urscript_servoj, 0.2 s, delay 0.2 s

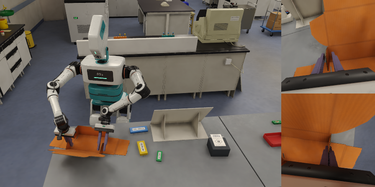R joints 89 11 -108 49 -73 84 -144, 557 -121 38, -18 0 -98, 0 -100 0, 2. L joints 97 25 -126 108 -150 63 -68, 582 114 55, 74 0 -67, 0 -100 0, 30. Torso joints 309. Base. Camera 1526 520 1164, -83 -12 -55, -15 99 1
servoj([1.5515, 0.1850, -1.8799, 0.8470, -1.2663, 1.4721, -2.5203]) # right
rq_move(251) # right
servoj([1.6843, 0.4376, -2.1994, 1.8823, -2.6252, 1.1052, -1.1855]) # left
rq_move(195) # left
set_torso([0.309])
set_base([0.000, 0.000, 0.0000])

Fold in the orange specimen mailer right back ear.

servoj([1.5633, 0.2230, -1.8899, 0.9408, -1.2962, 1.4171, -2.4655]) # right
rq_move(255) # right
servoj([1.8222, 0.4993, -2.1505, 2.0390, -2.3937, 1.1445, -1.2787]) # left
set_base([0.000, 0.000, -0.0005])
